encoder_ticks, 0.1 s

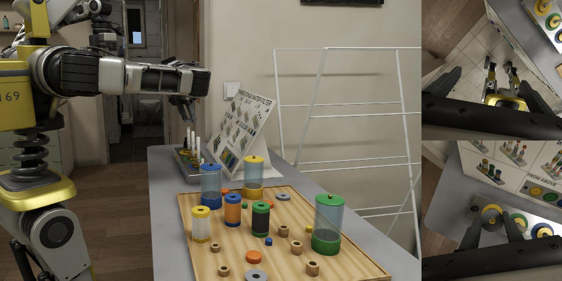R joints 83 12 -81 81 -119 87 66, 552 -7 175, 39 0 -92, 2 -100 1, 40. L joints 135 50 -100 117 127 -99 68, 320 180 361, 0 0 -100, 0 -100 0, 110. Torso joints 477. Base. Camera -294 -958 414, 69 68 -25, 70 -71 0
2995,2186,1125,2967,694,3039,2797,40,3584,2612,908,3385,3491,927,2823,110,477,0,0,2048

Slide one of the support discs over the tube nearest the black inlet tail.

2987,2168,1118,2946,684,3027,2800,35,3584,2612,908,3385,3491,927,2823,110,477,0,0,2048
